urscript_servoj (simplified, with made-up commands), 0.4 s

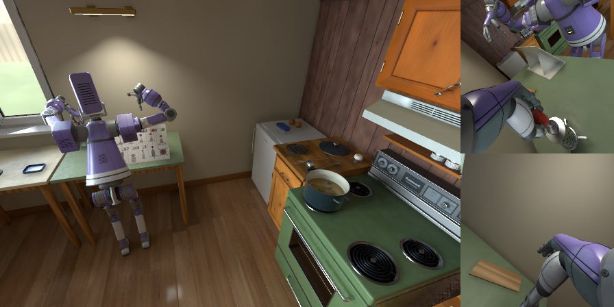R joints 145 87 -63 132 95 -96 45, 358 -307 383, 17 0 -98, 98 0 17, 96, tips 15 -12 123, 21 106 124, 4 106 125, -13 107 122. L joints 124 29 -92 39 130 -105 -100, 577 211 214, 1 0 -100, 45 89 0, 25, tips 16 -25 124, 25 -65 126, 5 -65 125, -10 -43 56. Torso joints 426. Base. Camera -1569 -266 1039, 77 -35 -53, -41 -91 2
right: servoj([2.5282, 1.5239, -1.1070, 2.3045, 1.6561, -1.6831, 0.7790])
right: rq_move(0)
right: set_thumb([0.015, -0.012, 0.123])
right: set_index([0.021, 0.106, 0.124])
right: set_middle([0.004, 0.106, 0.125])
right: set_ring([-0.013, 0.107, 0.122])
left: servoj([2.1673, 0.5086, -1.6117, 0.6850, 2.2614, -1.8266, -1.7445])
left: rq_move(189)
left: set_thumb([0.016, -0.025, 0.124])
left: set_index([0.025, -0.065, 0.126])
left: set_middle([0.005, -0.065, 0.125])
left: set_ring([-0.010, -0.043, 0.056])
set_torso([0.426])
set_base([0.000, 0.000, 0.0000])

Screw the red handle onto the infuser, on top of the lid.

left: servoj([2.1645, 0.5065, -1.6124, 0.6819, 2.2612, -1.8260, -1.7448])
left: rq_move(149)
left: set_thumb([0.015, -0.016, 0.124])
left: set_index([0.024, -0.077, 0.125])
left: set_middle([0.006, -0.075, 0.125])
left: set_ring([-0.010, -0.041, 0.060])
